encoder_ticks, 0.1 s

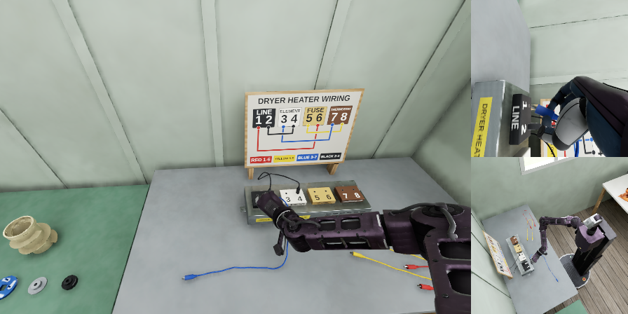R joints 66 45 -114 103 -28 -48 71, 545 -137 952, 67 -24 -70, 58 76 29, 3, tips 15 27 90, 15 48 92, 5 38 53, -8 36 47, -18 35 43. Torso joints 809. Base. Head -3 42. Camera 135 -7 1537, 74 -4 -67, -5 -100 0
2804,2562,751,3216,1727,1501,2850,3,15,27,90,15,48,92,5,38,53,-8,36,47,-18,35,43,809,0,0,2048,2012,2527

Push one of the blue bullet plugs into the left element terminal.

2829,2595,735,3181,1653,1579,2814,0,16,34,88,17,42,89,5,38,52,-8,35,48,-18,35,43,809,0,0,2048,2012,2527
